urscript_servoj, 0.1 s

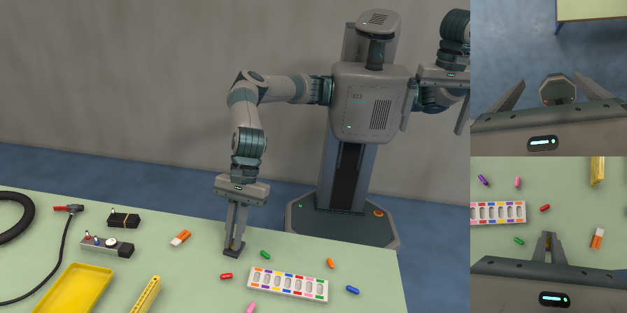R joints 111 33 -122 50 -74 69 -151, 854 -434 32, 33 -9 -94, -27 -96 0, 12. L joints 135 14 -108 74 133 -98 56, 587 53 265, 0 0 -100, 0 -100 0, 128. Torso joints 453. Camera 1547 -339 692, -86 -11 -50, -14 99 1
servoj([1.9328, 0.5706, -2.1242, 0.8704, -1.2847, 1.1973, -2.6273]) # right
rq_move(231) # right
servoj([2.3590, 0.2472, -1.8902, 1.2971, 2.3208, -1.7023, 0.9738]) # left
rq_move(0) # left
set_torso([0.453])

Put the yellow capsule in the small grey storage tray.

servoj([1.9295, 0.5729, -2.1250, 0.8778, -1.2878, 1.1908, -2.6212]) # right
rq_move(237) # right
